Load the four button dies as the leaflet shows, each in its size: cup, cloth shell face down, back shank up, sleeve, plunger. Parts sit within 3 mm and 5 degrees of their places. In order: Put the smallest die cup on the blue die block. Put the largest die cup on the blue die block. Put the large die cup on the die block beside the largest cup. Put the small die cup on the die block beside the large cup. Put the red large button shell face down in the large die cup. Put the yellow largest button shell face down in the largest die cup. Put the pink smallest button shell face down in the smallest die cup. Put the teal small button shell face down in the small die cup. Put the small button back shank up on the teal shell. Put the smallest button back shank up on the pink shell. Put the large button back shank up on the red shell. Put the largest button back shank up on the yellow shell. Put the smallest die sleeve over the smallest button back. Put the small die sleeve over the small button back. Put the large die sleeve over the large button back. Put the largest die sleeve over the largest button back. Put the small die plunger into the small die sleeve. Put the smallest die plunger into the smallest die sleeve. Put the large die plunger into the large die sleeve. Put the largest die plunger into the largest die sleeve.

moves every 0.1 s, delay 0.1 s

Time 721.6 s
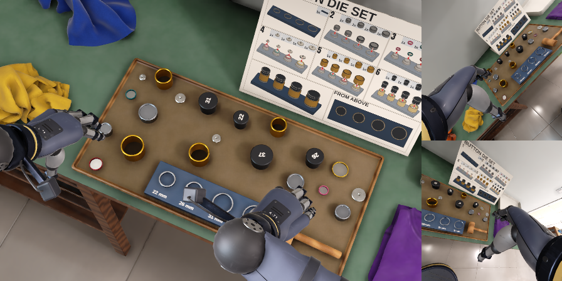C566 R526750325500600500566500575096t515488623i521606624m504606625r487607622l472604602e574708257 L442751356500600500434500425096t515512623i521394624m504394625r487393622l472396602e362728298

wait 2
Li501500500r500511501l500502501
Li502500500m501500500r500542494l502524507
Li502500500m502500500r502563467l506554496
Lr503550448l507561468
Ll505538455
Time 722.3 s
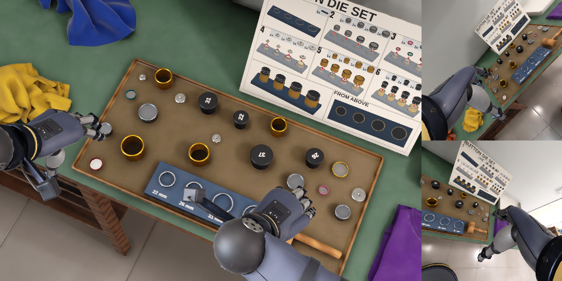C566 R526750325500600500566500575096t515488623i521606624m504606625r487607622l472604602e574708257 L442751356500600500434500425096t515512623i523395624m505394625r488438613l474424609e362728298

Ll501511465
Ll500500486
Lt500499500i500502501m500501500r500499495l500498494
R501499499 L500500505t500491501i500512501m500509500
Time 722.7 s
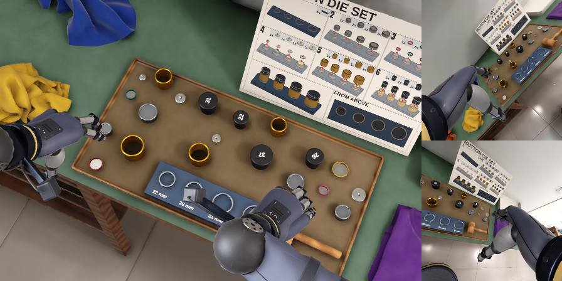C566 R526750325500600500566500575096t515488623i521606624m504606625r487607622l472604602e574708257 L442751356500600500434500425096t515512623i523394624m506394625r490460570l478462563e362728298

R501498499 L500500513t500489501i500514501m500512500
R503496498 L499500526t500485501i501511500m500512500r500500499
R505495497 L499500540500501500500t500487500i501510499m500512500
R506493495 L499501550t500487500i500511500m500512500
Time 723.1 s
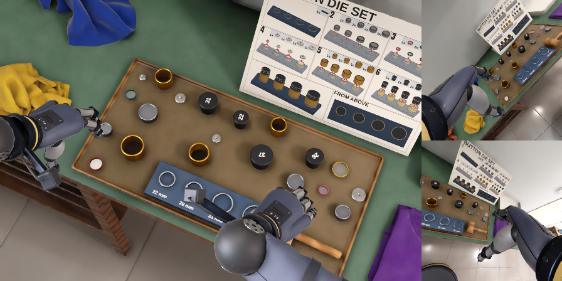C566 R526749324500600500566500575096t515488623i521606624m504606625r487607622l472604602e574708256 L442750362500600500434500425078t515500624i523409626m506405625r490459566l478461560e363728302

R507491494e504493490 L498502554500502500500t500486500i500512500m500512500
R508489493e502486485 L498510552t500489500i500510500m500512500
R509487492e503486484 L498523546501501501500t500497500i500505500m500505500
R509487491e504491486 L498535537501501501500t500498500i500503500m500505500
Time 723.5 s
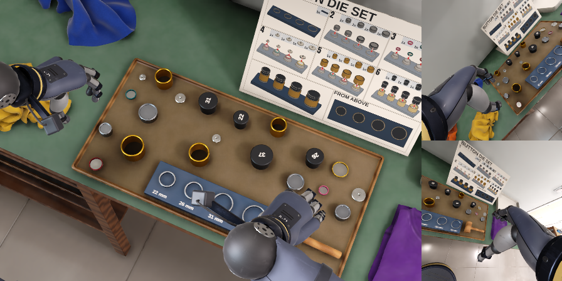C566 R530746322500600500566500575096t515488623i521606624m504606625r487607622l472604602e576704252 L442752384501600499432500427047t515484624i524422625m506421625r490460566l478461560e368731318

R510486491 L499544529501502500500m500502500
R511486491 L499550521t501487498i499507499m500507498r500500498l500500498
R511486491 L499553515501501500500t500496500i500502500m500502500r500500499l501500500
R510487490 L499554511501501500500t501488498i499506499m500506499r500500498l501500498
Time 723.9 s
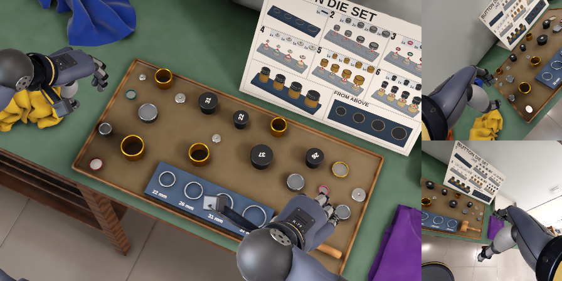C566 R534739318500600500566500575096t515488623i521606624m504606625r487607622l472604602e578701245 L441773399500600499430500428033t516477624i523428625m506428624r490460565l478460559e371735324

R510487491 L500554508501502500500t499505501i500497501m501498501r500500501l500500501
R509488492 L500554506
R509489493 L500555504500501500500m500496501
R507491494 L500550502500501500500t500503500
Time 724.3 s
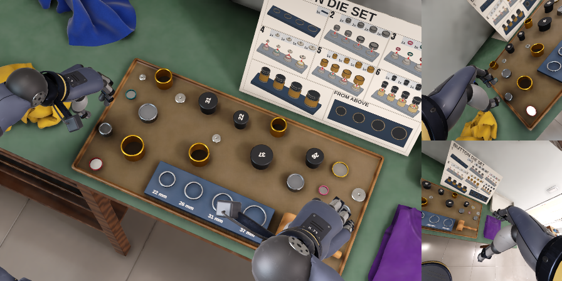C566 R538733314500600500566500575096t515488623i521606624m504606625r487607622l472604602e581700240 L441797402500600500429500430037t515479624i523427626m507427625r490460566l478461560e373738327

R506492495 L499543501501501500500
R504493496 L500534500501501500500
R503495497 L500525500
R502498498 L500515500
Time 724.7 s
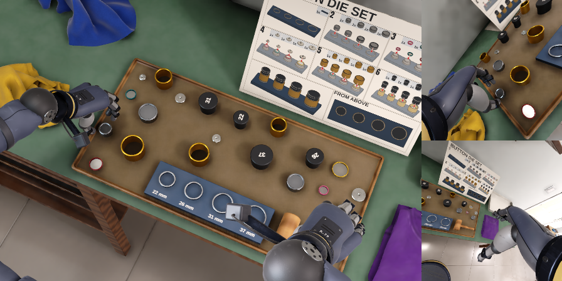C566 R540731312500600500566500575096t515488623i521606624m504606625r487607622l472604602e581700239 L441813403500600500428500431039t515480624i523426626m506426626r490460566l478461560e374740330

L500506500
hold
hold
hold
L500500502
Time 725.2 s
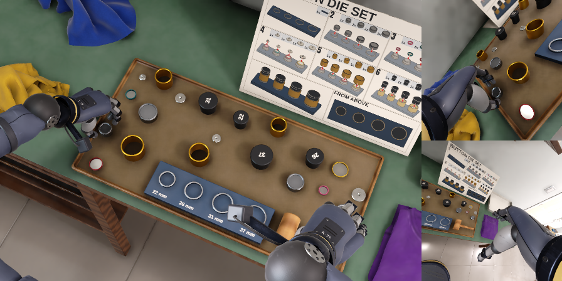C566 R541730312500600500566500575096t515488623i521606624m504606625r487607622l472604602e581700238 L441817403500600500428500431039t515480624i523426626m506426626r490460566l478460560e375741331

L500502504
L500506503
L500510501
L500510500
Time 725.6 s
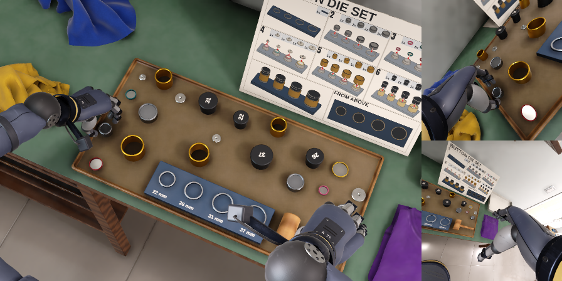C566 R541730312500600500566500575096t515488623i521606624m504606625r487607622l472604602e581700238 L441819404500600500428500431039t515480624i523426626m506426626r490460566l478460560e375742332

L500508500
L500504500
hold
hold
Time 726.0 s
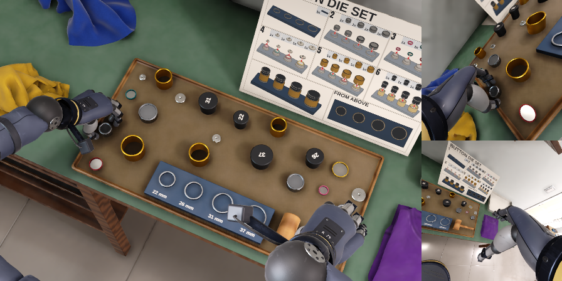C566 R541730312500600500566500575096t515488623i521606624m504606625r487607622l472604602e581700238 L441822404500600500428500431039t515480624i523426626m506426626r490460566l478461560e376743332

Lt500495500i500507500m500505500
hold
Lt500495500i500507500m500506500
Lt500496500i500507499m500506500
Lt500496500i500505499m500505500
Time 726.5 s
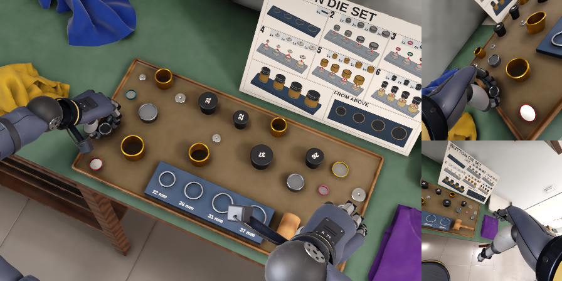C566 R541730312500600500566500575096t515488623i521606624m504606625r487607622l472604602e581700238 L441822404500600500428500431029t515476624i523433626m506431626r490460566l478460560e376743332

Lt500501500i500501500m500506500
Lm500503500
Lt501491498i499505498m500503498r500500499l501500499
Lt501483496i499509497m500505497r500500497l501500497
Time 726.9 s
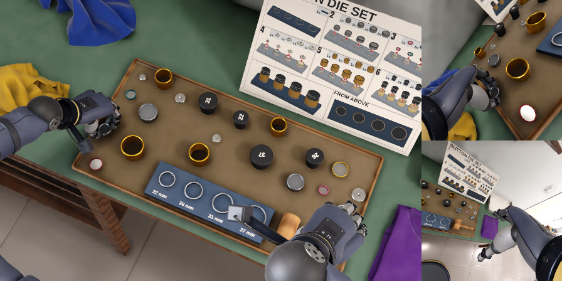C566 R541730312500600500566500575096t515488623i521606624m504606625r487607622l472604602e581700238 L441822404500600500428500431026t515476625i524435626m506436626r490460566l478460560e376743332

Lt501484496i499507498
L500497499t501484496i499508498m500506498r500500497l500500497
L501491499r500500497l500500498
L505482496500502500500l500500498
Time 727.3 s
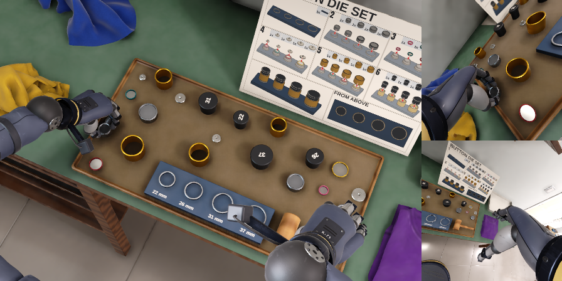C566 R541730312500600500566500575096t515488623i521606624m504606625r487607622l472604602e581700238 L441821404500600500428500431023t515474624i524436625m506436625r490460562l479460556e375742332

L512473490500504500500m500507497r500500497l501499498
L522472481500505500500t502484496l501499498
L532477472500507500500t502482495i499510497m500508497r500499497l500499498
L538485467500508500500t502479494m499509496l500500498
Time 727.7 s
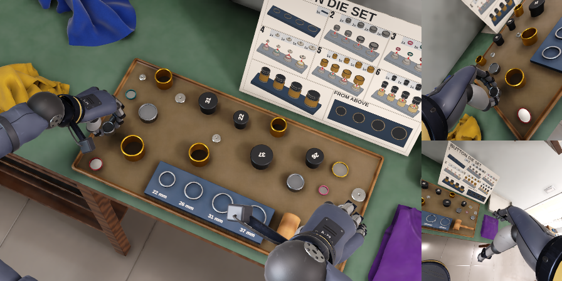C566 R541730312500600500566500575096t515488623i521606624m504606625r487607622l472604602e581700238 L448811398500600500423500436023t515474624i524436625m506436625r490460559l479459554e374740330

L541493466499508500500i498511497l500500498
L541500465499508500500t503479494r499499498l500499498
L541504465500507500500
L537507468500507500500
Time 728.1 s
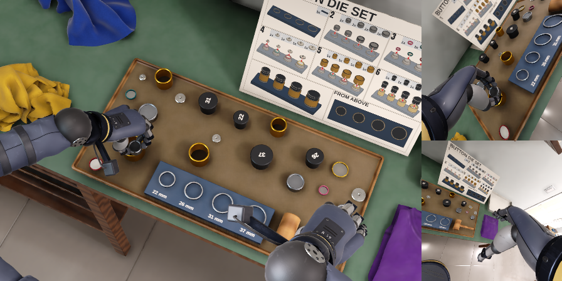C566 R541730312500600500566500575096t515488623i521606624m504606625r487607622l472604602e581700238 L463809384500600500417500444022t515473624i524436625m505436625r490459557l479459551e376742332

L531512473499507499500r500498499
L521515481499505499500
L511514490
L504509496500501500500
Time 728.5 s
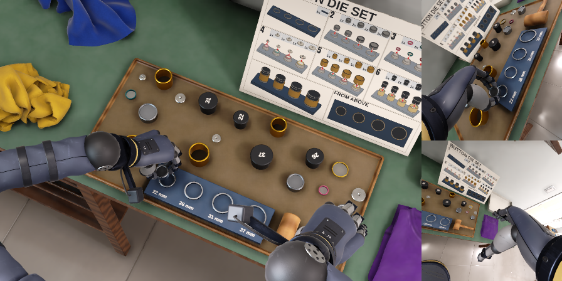C566 R541730312500600500566500575096t515488623i521606624m504606625r487607622l472604602e581700238 L476813373500600500412500452022t515473624i524436626m505436625r490457556l478458551e380749338

hold
hold
hold
L501501501
L502502502t501479493
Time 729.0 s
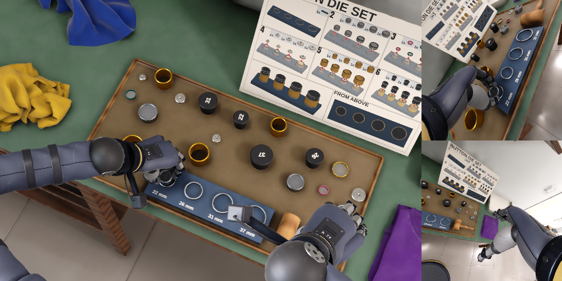C566 R541730312500600500566500575096t515488623i521606624m504606625r487607622l472604602e581700238 L477816372500600500412500453022t515473624i524436626m505436625r490457556l478458551e381750338

L502503502
L500503501
L500505500501499500500
L500505500
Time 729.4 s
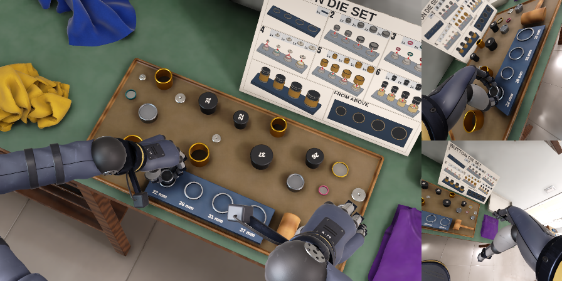C566 R541730312500600500566500575096t515488623i521606624m504606625r487607622l472604602e581700238 L478817373500600500412500453022t515473624i524436626m505436625r490457556l478458551e381751339

L500504499500500500500
hold
L500501501
hold
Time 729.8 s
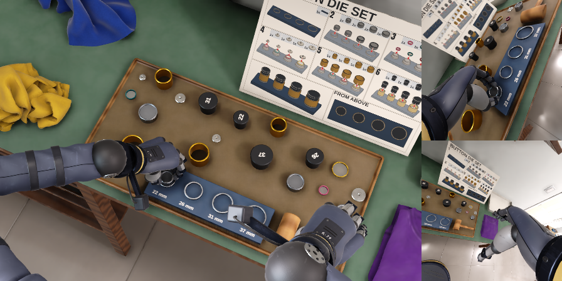C566 R541730312500600500566500575096t515488623i521606624m504606625r487607622l472604602e581700238 L478819372500600500412500452022t515473624i524436626m505436625r490457556l478458551e382752339

Lt501485496i499509497m500507498
L500499500t500495499i500503499m500502499
L500498500t500501500i500499500m500499500
L500497500t500502500i500498500m500498500
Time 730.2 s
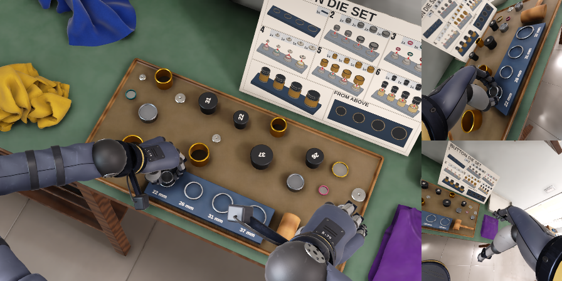C566 R541730312500600500566500575096t515488623i521606624m504606625r487607622l472604602e581700238 L478819373500600500412500452023t515473624i524436626m505436625r490457556l478458551e382752339

L500496501t500503500i499497500m500497500
L499493504t500503500i499496500m500496500
L496490511t500511500i500487500m500488500r500502504l500502504
L492490524500502500500t500512500i500486500m500487500l500501503
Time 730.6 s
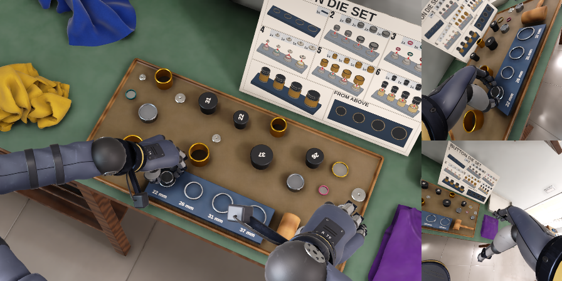C566 R541730312500600500566500575096t515488623i521606624m504606625r487607622l472604602e581700238 L478817373500600500412500452030t514477624i523432626m505432625r490457556l478458551e381751339

L488491537500505500500m501490500r500502507l500502505
L486493546500506500500m501495500r500500504
L485496550500506500500r500500504l500500502
L485499550500507500500t501500500r500500502l501500502
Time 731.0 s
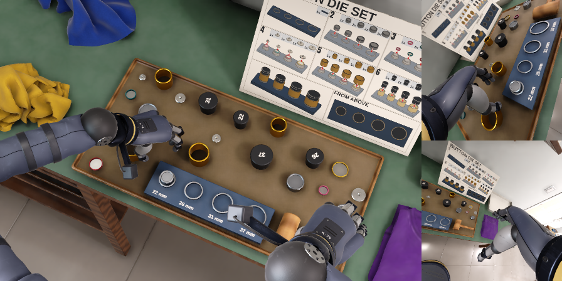C566 R541730312500600500566500575096t515488623i521606624m504606625r487607622l472604602e581700238 L472813391500600500409500458055t514488624i523418626m506419625r490459563l478461556e384754341

L485501548500507500500r500500502
L487506541500505500500r500500502e518514513
L490510533501504500500l500500502e517510512
L494510520501503501500r500501501e512507508
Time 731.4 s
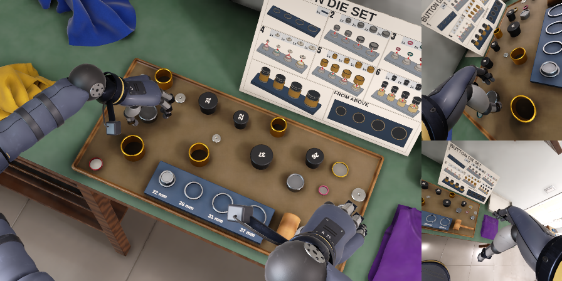C566 R541730312500600500566500575096t515488623i521606624m504606625r487607622l472604602e581700238 L467814408500600499406500466055t515488624i523418626m506418625r490459565l479461558e390759345

L497509509e506506503
L499505502
L499502500501500500500
hold
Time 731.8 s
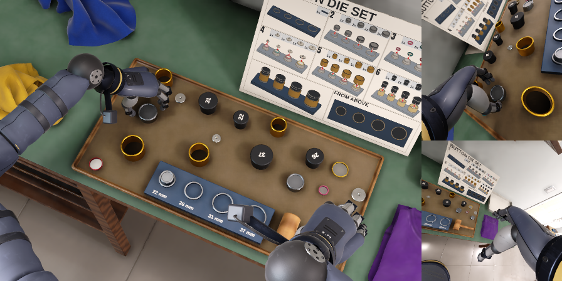C566 R541730312500600500566500575096t515488623i521606624m504606625r487607622l472604602e581700238 L466817414500600499405500468055t515488624i523418626m506418625r490460566l479461559e393762348

hold
L500505500t500495500i500504500m500504500
L500511501i500505500m500505500
L500512501t500495500m500505500
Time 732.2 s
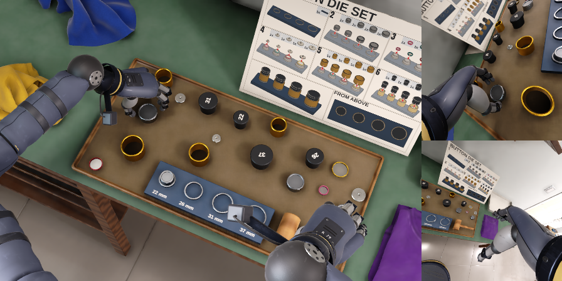C566 R541730312500600500566500575096t515488623i521606624m504606625r487607622l472604602e582700238 L466819414500600500405500468051t515486624i523420626m506420625r490460566l479461559e394763348

L500508500t500496500i500505500m500505500
L500504500t500496500i500505500m500505500
Li500506500m500505500
Lt499500500i500501500m500501500
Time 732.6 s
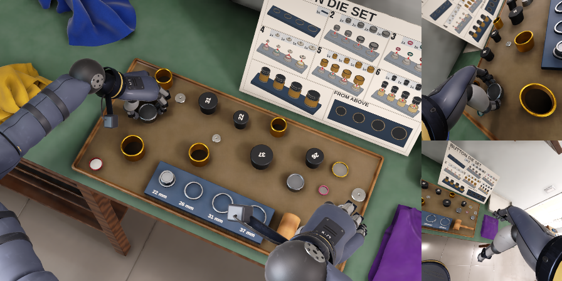C566 R541730312500600500566500575096t515488623i521606624m504606625r487607622l472604602e582700238 L466822414500600500405500468042t515482624i523425626m506425625r490460566l479461559e394763348

Lt500492499i500504499m500503499r500500499l500500499
L500499499t501483497i499507498m500507498r500500497l501500497
L501495498t502478495i499510498m500510497
L504489496i499510498r500500497l501499497
L512481488t502479495i499512498m499511497r500500497l500500498
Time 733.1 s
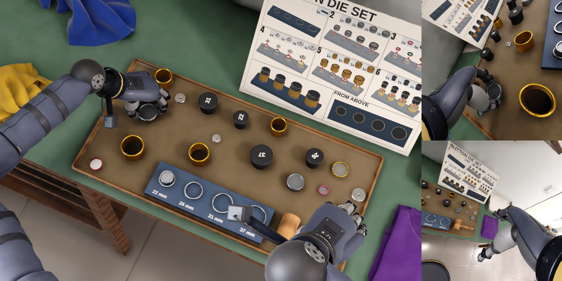C566 R541730312500600500566500575096t515488623i521606624m504606625r487607622l472604602e582700238 L466821414500600500405500468038t515480624i523427625m507426625r490460563l479461557e393763348

L521478478r500500497l500500498
L529480469r500500497l500500498
L534485464
L537491461r500499497l500499498
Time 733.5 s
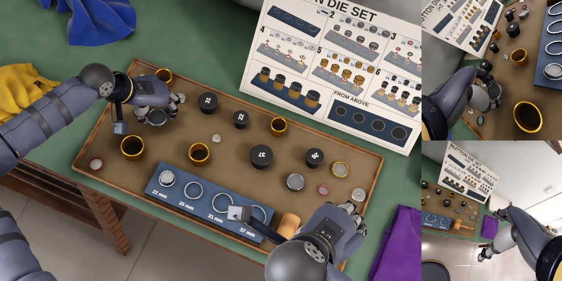C566 R541730312500600500566500575096t515488623i521606624m504606625r487607622l472604602e581700238 L476813403500600500405500468038t515480624i524427626m506427625r490460560l479460554e392760347

L537495461
L537496461
L537497461r499499499l500499499
L537498460
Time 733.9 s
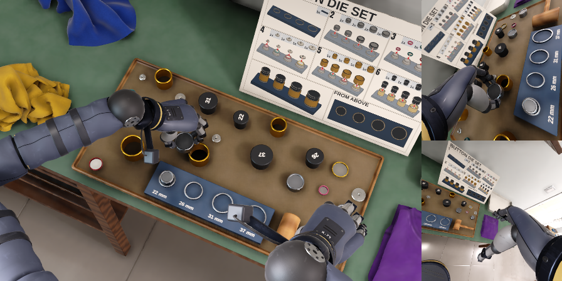C566 R541730312500600500566500575096t515488623i521606624m504606625r487607622l472604602e581700238 L489811389500600500405500468038t515480624i524427626m506427625r490459557l479459552e394762348

L537499460e520510510
L537500461r500499499l500500499e524511511
L537501461
L537503461
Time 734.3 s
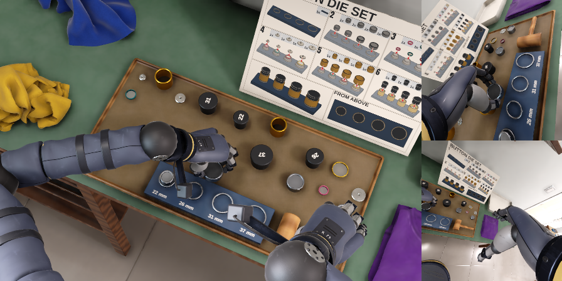C566 R541730312500600500566500575096t515488623i521606624m504606625r487607622l472604602e581700238 L507811369500600500405500468038t515480624i524427626m506427625r490458556l478458551e406769353

L536503462
L532505466
L526507472
L517508481
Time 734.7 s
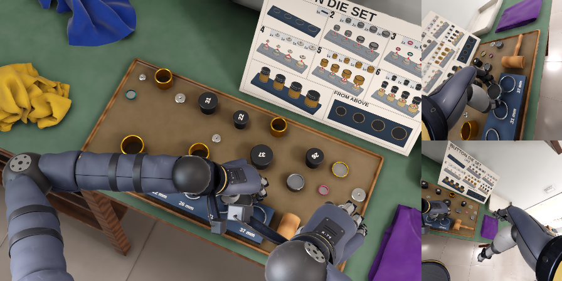C566 R541730312500600500566500575096t515488623i521606624m504606625r487607622l472604602e581700238 L520813355500600500405500468038t515480624i524427626m506427625r490458556l478459551e417775356

L509507490
L503504496
hold
hold
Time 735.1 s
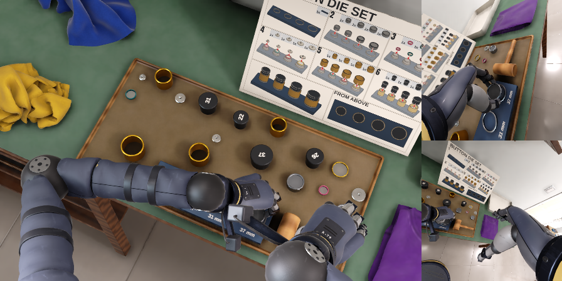C566 R541730312500600500566500575096t515488623i521606624m504606625r487607622l472604602e581700238 L525816350500600500405500468038t515480624i524427626m506427625r490458556l478459551e423778356

L500502501
L500504501
L499506501
L499506500
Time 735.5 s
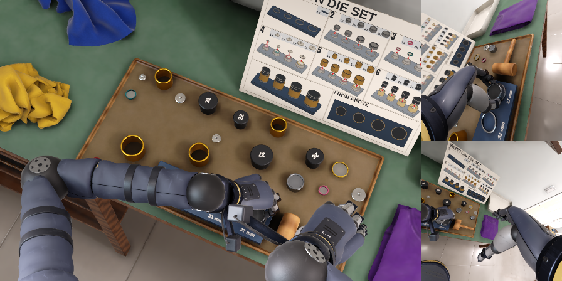C566 R541730312500600500566500575096t515488623i521606624m504606625r487607622l472604602e581700238 L525818350500600500405500469038t515480624i524427626m506427625r490458556l478459551e423779356

L500503500
hold
L500500500
hold
Lt501484497i499509498m501508498r500499500
Lt500494499i500503499m500503499r500499500
L500499500t500501500i500499500m500499500r500501500
L500498500t500502500i500498500m499498500r500501500
L500496500t500503500i500497500m500497500
